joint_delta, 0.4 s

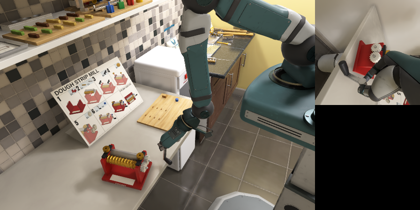R joints -45 56 134 -54 -49, 368 288 949, 52 -12 -85, 14 99 -5, 3, tips 15 35 124, 16 60 125, 7 45 63. Torso joints 852. Base. Camera -51 699 1585, 59 -55 -59, -72 -69 -8

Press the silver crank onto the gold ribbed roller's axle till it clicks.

R358497436598253497t503526489i505475488m500499501
